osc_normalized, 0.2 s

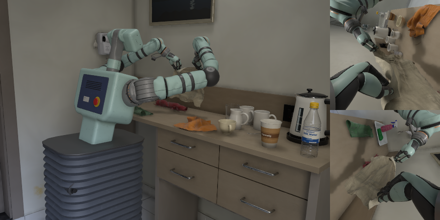R 634 -105 1125, 56 -10 -82, 16 99 0, 0, tips 10 35 106, 19 39 105, 4 43 107. L 633 85 1121, 54 7 -84, -20 98 -5, 0, tips 12 -29 105, 15 -40 104, 2 -37 105. Base. Camera -782 -1291 1259, 68 71 -20, 73 -69 2

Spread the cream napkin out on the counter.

[-0.005, -0.002, -0.047, 0.012, 0.024, 0.005, 1.00, 0.000, 0.000, 0.000, 0.000, 0.000, 0.000, 0.000, 0.000, 0.000, -0.005, -0.005, -0.064, 0.005, 0.019, -0.026, 1.00, 0.000, 0.000, 0.000, 0.000, 0.000, 0.000, 0.000, 0.000, 0.000, 0.000, 0.000, 0.000]
